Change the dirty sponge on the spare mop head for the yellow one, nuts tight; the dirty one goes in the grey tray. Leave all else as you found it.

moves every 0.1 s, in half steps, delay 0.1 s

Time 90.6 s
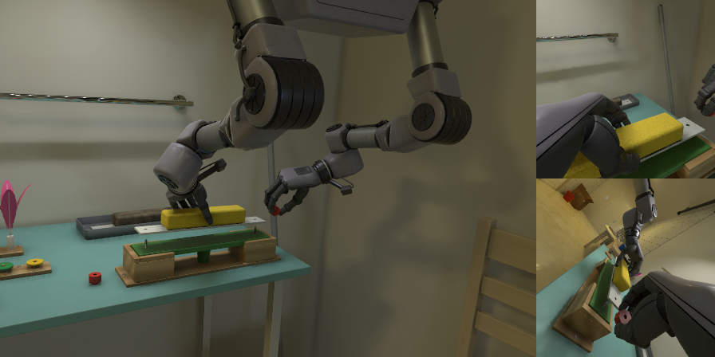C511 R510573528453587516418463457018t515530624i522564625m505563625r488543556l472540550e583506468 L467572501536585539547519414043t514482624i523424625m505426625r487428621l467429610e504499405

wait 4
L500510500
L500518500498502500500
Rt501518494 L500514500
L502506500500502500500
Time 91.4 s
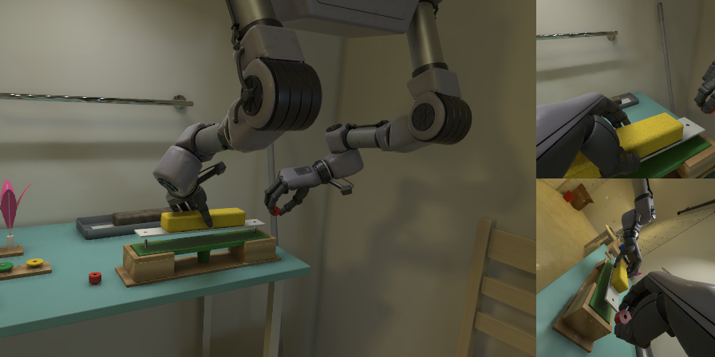C511 R510574528453587516418463457018t515530624i522564625m505563625r488543556l472540550e583506468 L467574501537585538547519414043t514482624i523424625m505426625r487428621l467429610e503500405

L502504498
L500504500500500502500
L500504502
hold
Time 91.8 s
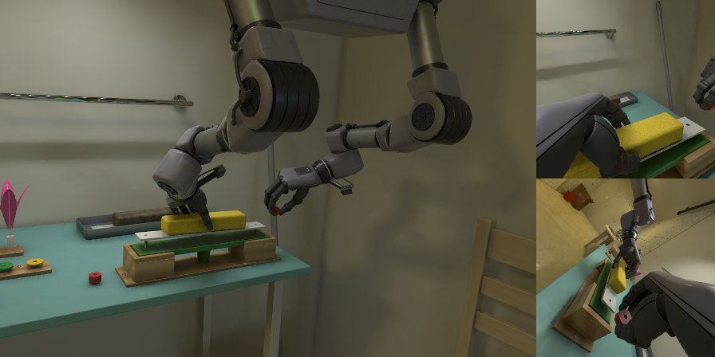C511 R510574528453587516418463457018t514531624i522564625m505563625r488543556l472540550e583506468 L467575501537585538546519413043t514482624i523424625m505426625r487428621l467429610e503500406

hold
L498500500500498500500
hold
hold
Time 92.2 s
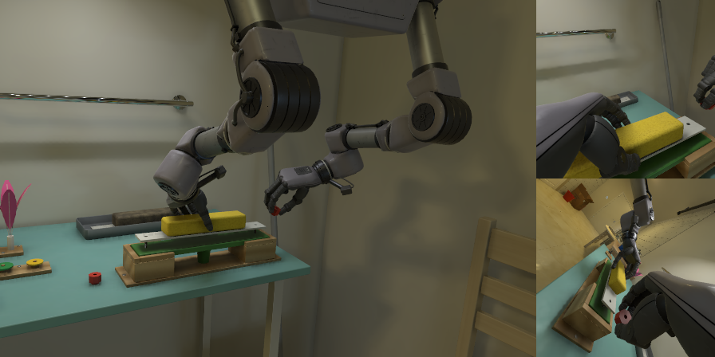C511 R510574528453587516418463457018t514531624i522564625m505563625r488543556l472540550e583506468 L467576501536585538546519413043t514482624i523424625m505426625r487428621l467429610e503500406

L498502500
hold
hold
L500500498
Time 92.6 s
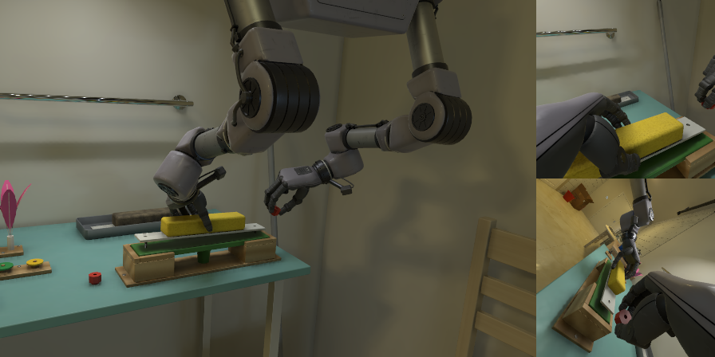C511 R510574528453587516418463457018t514531624i522564625m505563625r488543556l472540550e583506468 L467576501536585538547519414043t514482624i523424625m505426625r487428621l467429610e503500406

L500502498
L502504500
L502504500
L500504500t503482497i500510499r499502500
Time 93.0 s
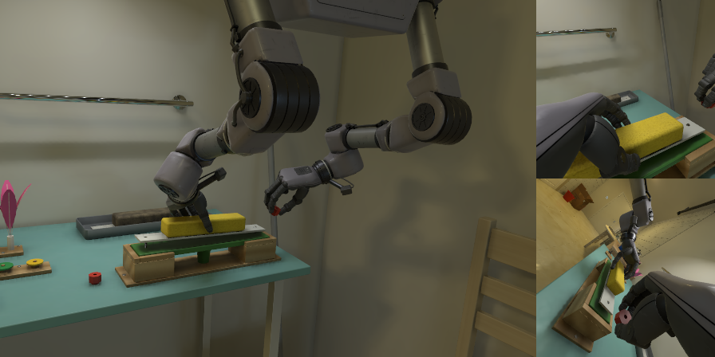C511 R510574528453587516418463457018t514531624i522564625m505563625r488543556l472540550e583506468 L467577501536585538547519414043t514482624i523424625m505426625r487428621l467429610e503500406

L498504498
L498504500500498498500
L500502500500500498500
L500502500
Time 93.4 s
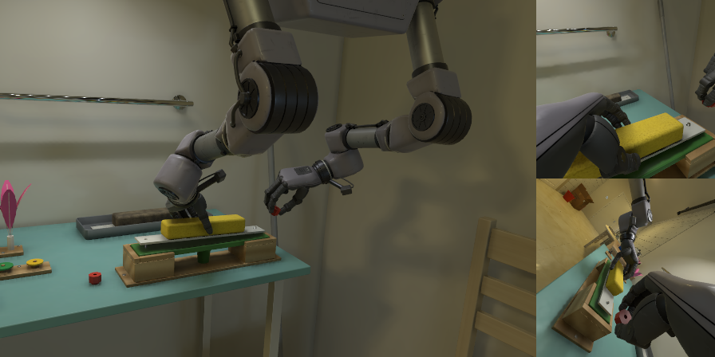C511 R510574528453587516418463457018t514531624i522564625m505563625r488543556l472540550e583506468 L467578501536585538547519414043t515482624i523424626m505426625r487428621l467429610e502501406

hold
L498500502500502500500
L498500502
Rt503518494 L498502502
